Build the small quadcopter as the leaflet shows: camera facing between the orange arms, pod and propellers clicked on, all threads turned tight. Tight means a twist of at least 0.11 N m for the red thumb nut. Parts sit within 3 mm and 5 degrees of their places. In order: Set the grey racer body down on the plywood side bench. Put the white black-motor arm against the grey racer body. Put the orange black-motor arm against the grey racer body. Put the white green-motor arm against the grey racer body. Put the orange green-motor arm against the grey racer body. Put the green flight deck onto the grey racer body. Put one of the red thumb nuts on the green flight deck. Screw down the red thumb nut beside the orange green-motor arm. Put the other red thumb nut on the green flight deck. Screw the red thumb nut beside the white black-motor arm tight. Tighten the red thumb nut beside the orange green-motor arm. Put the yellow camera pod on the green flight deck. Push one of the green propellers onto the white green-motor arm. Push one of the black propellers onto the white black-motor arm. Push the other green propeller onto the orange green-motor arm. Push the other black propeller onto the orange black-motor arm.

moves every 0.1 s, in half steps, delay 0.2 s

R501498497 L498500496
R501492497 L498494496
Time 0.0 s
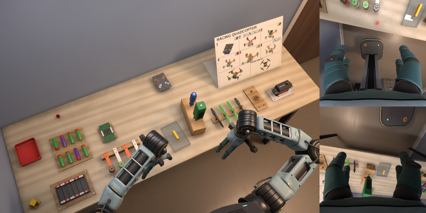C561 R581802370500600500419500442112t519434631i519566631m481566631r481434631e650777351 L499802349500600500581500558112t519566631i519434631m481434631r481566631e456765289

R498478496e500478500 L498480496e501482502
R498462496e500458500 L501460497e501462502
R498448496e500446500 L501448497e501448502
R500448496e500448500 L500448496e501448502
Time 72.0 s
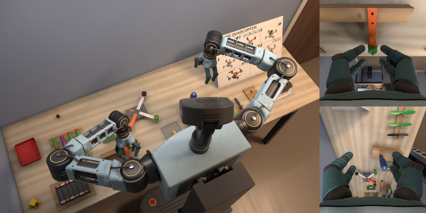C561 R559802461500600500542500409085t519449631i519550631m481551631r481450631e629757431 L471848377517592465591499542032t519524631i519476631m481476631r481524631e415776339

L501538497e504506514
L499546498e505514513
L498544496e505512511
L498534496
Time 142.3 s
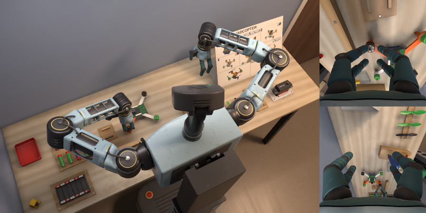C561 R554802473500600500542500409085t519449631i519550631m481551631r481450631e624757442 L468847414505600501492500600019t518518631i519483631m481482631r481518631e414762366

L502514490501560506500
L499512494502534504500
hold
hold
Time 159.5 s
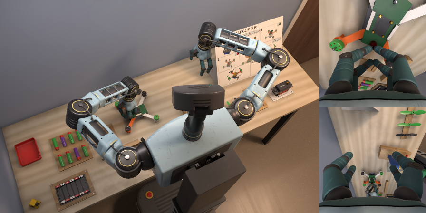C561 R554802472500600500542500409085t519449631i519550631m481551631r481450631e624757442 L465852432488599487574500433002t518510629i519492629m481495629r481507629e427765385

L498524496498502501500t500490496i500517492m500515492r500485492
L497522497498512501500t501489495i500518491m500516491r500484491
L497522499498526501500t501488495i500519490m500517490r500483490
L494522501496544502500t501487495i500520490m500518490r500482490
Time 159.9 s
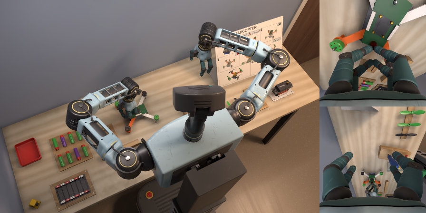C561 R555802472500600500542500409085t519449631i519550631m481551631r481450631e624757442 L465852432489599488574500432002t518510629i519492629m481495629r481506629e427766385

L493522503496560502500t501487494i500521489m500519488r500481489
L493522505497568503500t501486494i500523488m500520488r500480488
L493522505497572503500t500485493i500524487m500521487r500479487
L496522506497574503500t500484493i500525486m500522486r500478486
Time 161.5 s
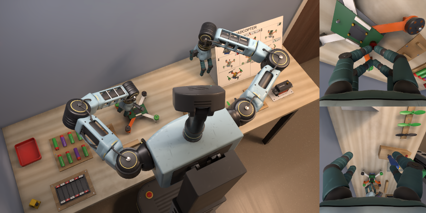C561 R555802472500600500542500409085t519449631i519550631m481551631r481450631e624757442 L465852438487599510442500419002t519510629i519492629m481496629r481506628e425761384

L497520493501490502500
L497514493
L498506494
L499502494501498502500
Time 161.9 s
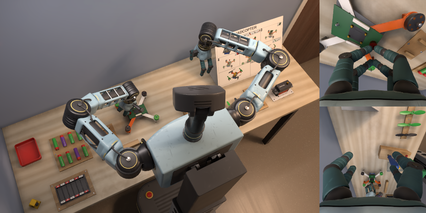C561 R555802472500600500542500409085t519449631i519550631m481551631r481450631e624757442 L465852438487599510444500417002t519510629i519492629m481496629r481506628e426761384

L499498494
hold
hold
L498498496t500485493i500524487m500521487r500480488
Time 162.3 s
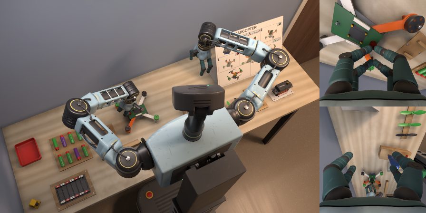C561 R554802473500600500542500409085t519449631i519550631m481551631r481450631e624757442 L465852438486599510444500417002t519510629i519491629m481496629r481506628e425761384

Lt500491497i500515493m500512494r500488494
Lt500494498i500511495m500509496r500492496
Lm500508496
L499498498t500495498i500509496m500507497r500493497
Lt500500499i500503498m500500499r500499499
L499494498t500504501i500495501m500492502r500507502
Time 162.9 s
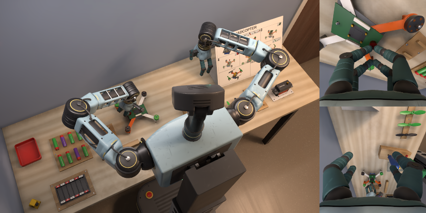C561 R554802473500600500542500409085t519449631i519550631m481551631r481450631e624757442 L464852437486598510444500417002t519510630i519492630m481495629r481507629e425761384

L498490496t500506501i500492501m500489502r500509502
L500490496t500506502
L500492496m500494501
hold
hold
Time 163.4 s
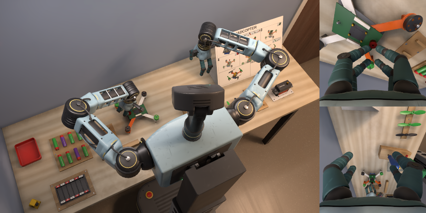C561 R554802473500600500542500409085t519449631i519550631m481551631r481450631e624757442 L464851437486598510444500417014t519515631i519485631m481485631r481514631e425760383

hold
R485512480500498500500t500506500i500494500m500495500r500505500 L499482498499492498500
R465524465500494500500t500512500i500488500m500489500r500512500 L499462498498482496500
R437542455499482503500t500512500m500489500 L497440497497460493500
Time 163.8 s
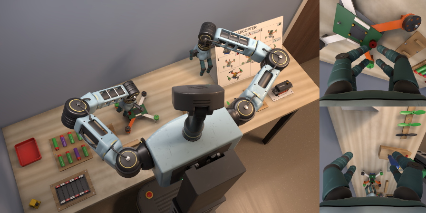C561 R553803471500600500543500410081t519452631i519548631m481549631r481451631e624757442 L464849437486599509446500416016t519516631i519484631m481484631r481515631e425760383

R412554457497470503500t500512500i500488500m500489500r500511500 L491428495495438489500
R396562464496454506500t500512500i500488500m500489500r500511500 L483416490494424485500
R390564471494444507500t500512500i500488500m500489500r500512500 L476408484496422484500
R395562467495434509500t500512500i500488500m500488500r500512500 L464402476498426486500
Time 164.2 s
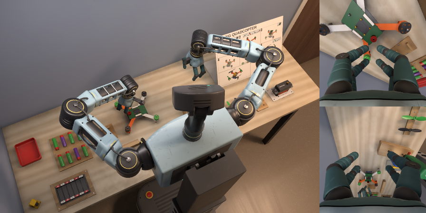C561 R539812465499600498559499419051t519467631i519535631m481536631r481465631e616759447 L463837436490599503478500403016t519516631i519484631m481484631r481516631e423756380

R404558454493430509500t500505500i500489500m500488500r500512500e420518532 L453400466499434487500e463462433
R419556432493428509500t500505500i500495500m500494500r500506500e432518525 L439400454500446489500e461462419
R435552413492430508500t500503500i500496500m500494500r500505500 L426402444501458491500
R452550392492434506500t500505499i500495498m500495498r500505498 L413410435499470494500
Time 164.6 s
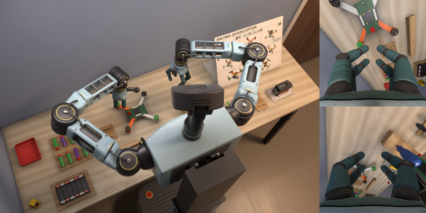C561 R523822457497600492585499448032t519475631i519524631m481525632r481476631e603762453 L455820431497600500514501401016t519516631i519484631m481484631r481516631e417750370

R464546380493440505500t500501500i500499500m500498500r500501500 L403418430498480496500
R474544372493446503500t500501500i500499500m500499500r500501500 L397430427499488498500
R480542367493452503500 L400440428
R483542364492456501500 L414456437
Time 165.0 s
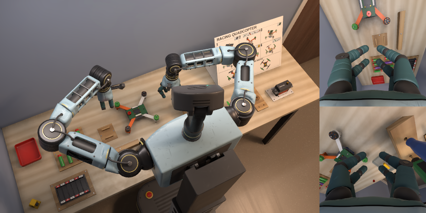C561 R517829440498599488597499477028t519478631i519522631m481522631r481478631e594766456 L441808421500600501526501403016t519516631i519484631m481484631r481516631e410748351

R486542360494462501500 L433468450
R483544364494466501500 L459482470
R477544370494472502500e411530495 L480492484
R475540391496482502500
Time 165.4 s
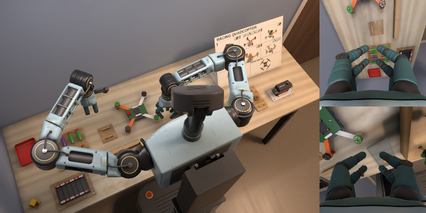C561 R514837414501599484600499503027t519478631i519522631m481522631r481478631e583771456 L428801412500600501527501404016t519516631i519484631m481484631r481516631e408751338

R475532417498490501500 L501500497498500501500
R485522450498496501500
hold
hold
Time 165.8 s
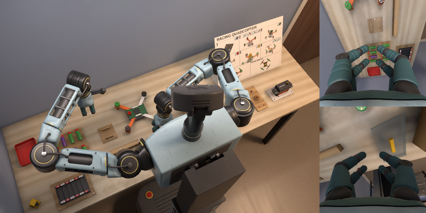C561 R510842402502599483600499509027t519478631i519522631m481522631r481478631e570775455 L427802412500600500527500404016t519516631i519484631m481484631r481516631e408751338

L504498500
hold
hold
hold
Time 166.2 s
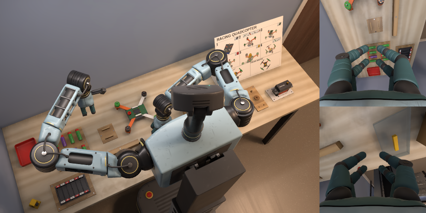C561 R510843401502598483600500510027t519478631i519522631m481522631r481478631e570775454 L428802412500600500527500404016t519516631i519484631m481484631r481516631e408751338

hold
R504500500 L504498500
R505500502
hold
L504498498
L504498498
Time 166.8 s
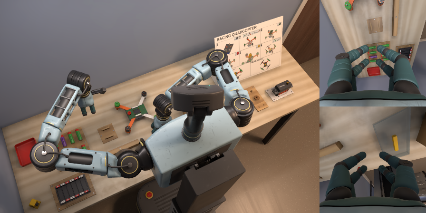C561 R510843401502598483600500510027t519478631i519522631m481522631r481478631e570775455 L428801412500600500527500404016t519516631i519484631m481484631r481516631e408751338

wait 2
B498501503
B493504515
B485509532
B477513549
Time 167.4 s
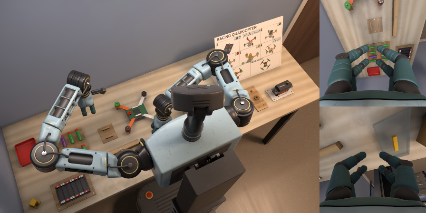C561 R509843400502598482599500511027t519478631i519522631m481522631r481478631e568775454 L427802410500600499528499404016t519516631i519484631m481484631r481516631e408751335

B470516561
B466518568
B466518569
B469516564
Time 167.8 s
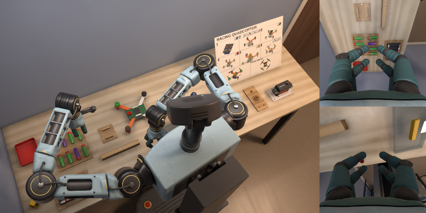C561 R500843381505598483596500527027t519478631i519522631m481522631r481478631e550775445 L418801377500600500543500410016t519516631i519484631m481484631r481516631e412751301

B475514554
B482510539
B490505521
hold
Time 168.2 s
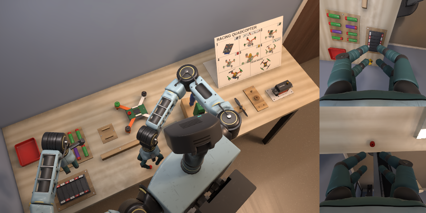C561 R495843362507599485591500542027t519478631i519522631m481522631r481478631e534775433 L414801345500600500557500418016t519516631i519484631m481484631r481516631e420750270

hold
hold
hold
hold
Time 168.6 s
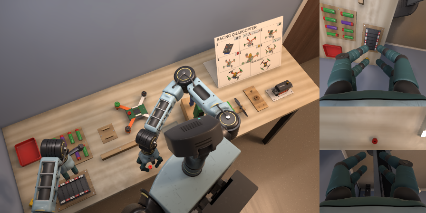C561 R495843362508598484590500543027t519478631i519522631m481522631r481478631e533775433 L414801345500600499558499418016t519516631i519484631m481484631r481516631e421750268

hold
hold
hold
R507524501
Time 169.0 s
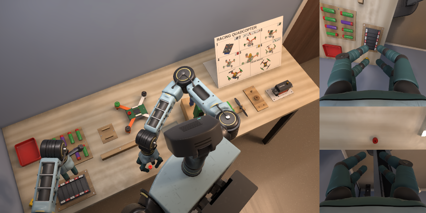C561 R495843361508598484590500543027t519478631i519522631m481522631r481478631e533775432 L414801343500600500558500419016t519516631i519484631m481484631r481516631e421751268

R511546500
R511564500
R507562501
R504544500
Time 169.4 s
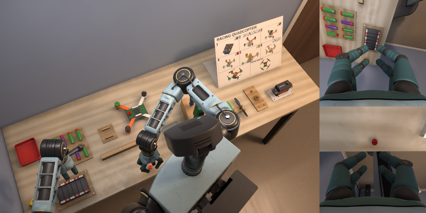C561 R496849362508598484590500543027t519478631i519522631m481522631r481478631e534778432 L414801344500600500558500419016t519516631i519484631m481484631r481516631e421751268

R503522501
hold
hold
hold
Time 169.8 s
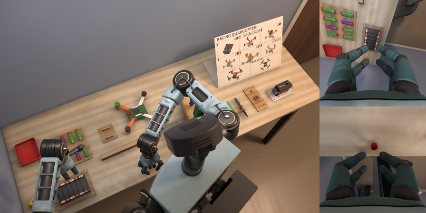C561 R496854362508598484590500543027t519478631i519522631m481522631r481478631e534781431 L414801344500600500558500419016t519516631i519484631m481484631r481516631e421751268

R507510501501502502500
R510522502
R510538502
R505546502
R503544501
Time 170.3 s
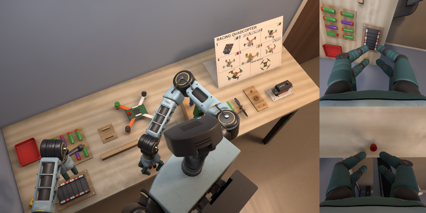C561 R497857362507599485591500542027t519478631i519522631m481522631r481478631e534782431 L414801344500600500558500419016t519516631i519484631m481484631r481516631e421751268

R503534501
R502520499
hold
hold
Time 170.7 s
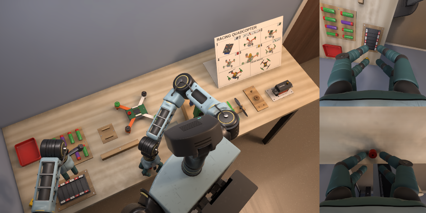C561 R497864362507599484591500542027t519478631i519522631m481522631r481478631e535786430 L414801344500600500558500419016t519516631i519484631m481484631r481516631e421751268

hold
Rt500505500i500495500m500494500r500505500
hold
Rt500505500i500495500r500505500
Rt500505500i500495500m500494500r500505500
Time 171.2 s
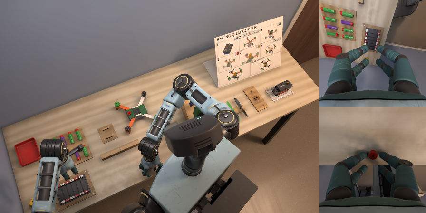C561 R497864362507599485591500542021t519482631i519519631m481519631r481481631e534786430 L414801344500600500558500419016t519516631i519484631m481484631r481516631e421751268

Rt500505500i500495500m500494500r500505500
Rt500505500i500495500r500505500
Rt500499500i500500499m500494500r500505500
R503500501m500494500r500505500
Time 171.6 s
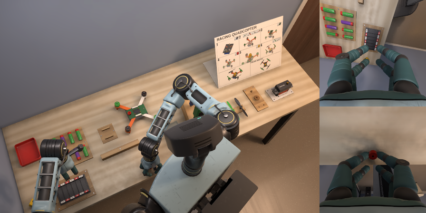C561 R497864362507599485591500542014t519486632i519516632m481513631r481486631e534786430 L414801344500600500558500419016t519516631i519484631m481484631r481516631e421751268

Ri500500499m500494500r500505500
Rm500494500r500505500
Rr500505500
Rt500503499i500497499m500496498r500503498
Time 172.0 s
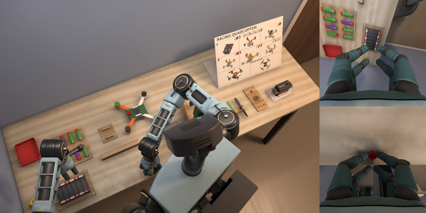C561 R497864362507599485591500542017t519484631i519517631m481507631r481491631e535786430 L414801344500600500558500419016t519516631i519484631m481484631r481516631e421751268

Rt500507498i500491498m500492496r500508496
Rt500510496i500486495m500487493r500513493
hold
hold
R502480499i500487495
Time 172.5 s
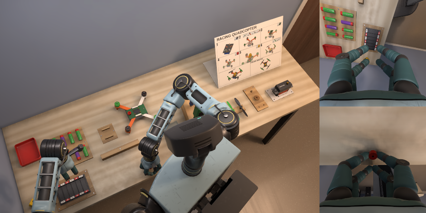C561 R497864362507599485591500542013t519486631i519515631m481505631r481493631e535786430 L414801344500600500558500419016t519516631i519484631m481484631r481516631e421751268

R502460499
R503434501
R503418501
R503410507500494500500
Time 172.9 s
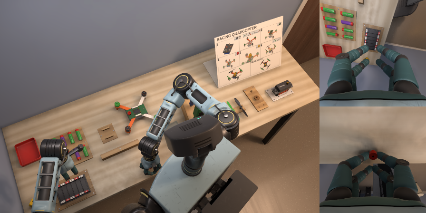C561 R497860362507599485591500542012t519487630i519515631m481505631r481493630e535783431 L414801344500600500558500419016t519516631i519484631m481484631r481516631e421751268

R501410517499484498500
R496424543499462498500
R492440569499440498500
R491458586499424498500
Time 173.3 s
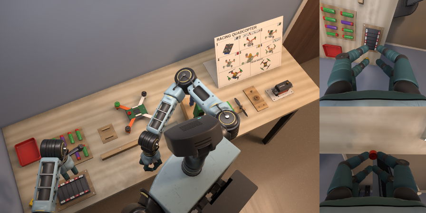C561 R497846364507599485588501547012t519487630i519515631m481505631r481493630e536776434 L414801344500600500558500419016t519516631i519484631m481484631r481516631e421751268

R491470595500418500500
R491480597500414500500
R491484597500414500500
R491488597500412500500e524474511
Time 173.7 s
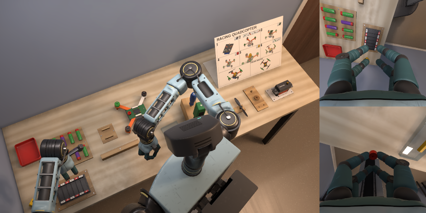C561 R495839378513598489562500579012t519487630i519515631m481505631r481493630e542770437 L414801344500600500558500419016t519516631i519484631m481484631r481516631e421751268

R491492595499412498500
R491494597500412500500
R491496597502414499500
R491498597502414499500
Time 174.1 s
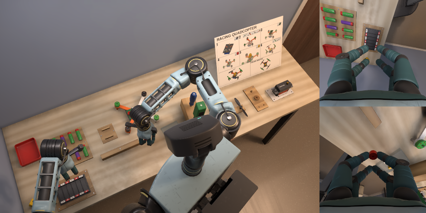C561 R493837395518598496516501599012t519487630i519515631m481505631r481493630e546766439 L414801344500600500558500419016t519516631i519484631m481484631r481516631e421751268

R491500597502412499500
R492502595502412499500
R491504597500412500500
R493508596502414499500
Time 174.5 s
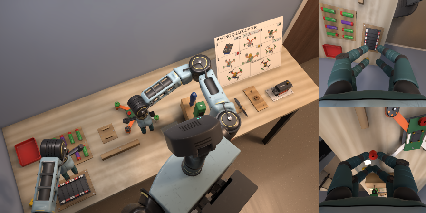C561 R491837411518598505466501594012t519487630i519515631m481505631r481493630e550765440 L414801344500600500558500419016t519516631i519484631m481484631r481516631e421751268

R493510596502414499500
R493514596503414501500e524494505
R491518595503414501500e524494505
R494526592503416501500
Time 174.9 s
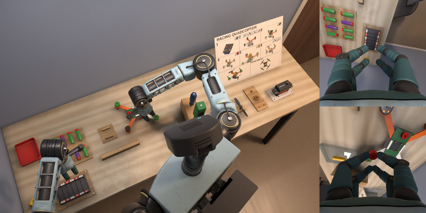C561 R490838428513598513425501567012t519487630i519515631m481505631r481493630e554764441 L414801344500600500558500419016t519516631i519484631m481484631r481516631e421751268

R492534584502422499500
R497542564502440499500
R498544542500462500500t500507498i500486494
R500534520501480502500
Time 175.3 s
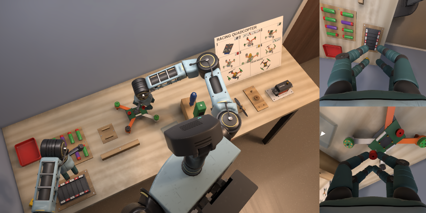C561 R488843443506598518403501526012t519487630i519515631m481505631r481493630e557765442 L414801344500600500558500419016t519516631i519484631m481484631r481516631e421750268

hold
hold
hold
hold
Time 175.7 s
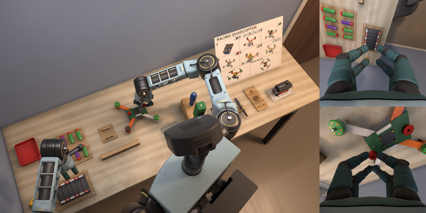C561 R488848447503598519401501513012t519486631i519515630m481505631r481493630e557767442 L414801344500600500558500419016t519516631i519484631m481484631r481516631e421750268

hold
hold
R501498497
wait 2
R500512496
R500524496
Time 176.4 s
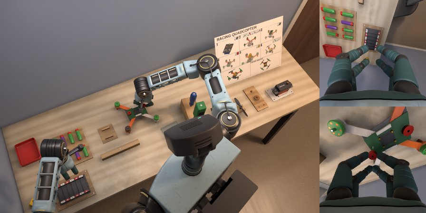C561 R487848447503598519401500513012t519486631i519515630m481505631r481493630e557767442 L414801344500600500558500419016t519516631i519484631m481484631r481516631e421750268

R500524496
hold
hold
hold
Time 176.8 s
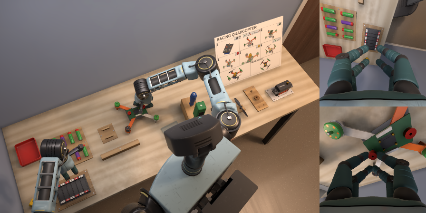C561 R487852447503598519401500513012t519486631i519515630m481505631r481493630e556768442 L414801344500600500558500419016t519516631i519484631m481484631r481516631e421750268

hold
R502500499
R503502501
R503506501
R503510501
R502512499
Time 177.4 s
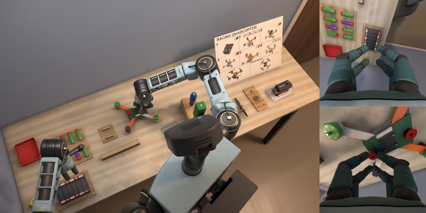C561 R487852447503598519401500513012t519486631i519515630m481505631r481493630e556768442 L414801344500600500558500419016t519516631i519484631m481484631r481516631e421750268

R502510499
R502508499
hold
hold
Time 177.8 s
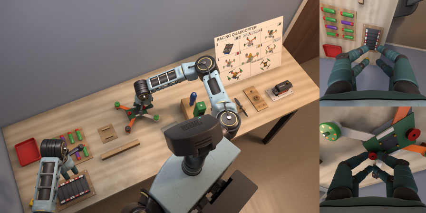C561 R487854447503598519401500513012t519486631i519514630m481505631r481493630e556769441 L414801344500600500558500419016t519516631i519484631m481484631r481516631e421750268

hold
R506500498500522500500
R507500497500548500500
R512500493500586500500
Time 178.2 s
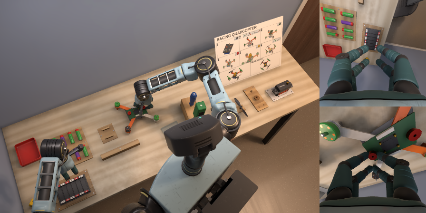C561 R487854447503598519401500515012t519486631i519514630m481505631r481493630e556769441 L414801344500600500558500419016t519516631i519484631m481484631r481516631e421750268

R516500491500612500500
R514500487500630500500
R513500486500636500500
R510500483500638500500e485512496
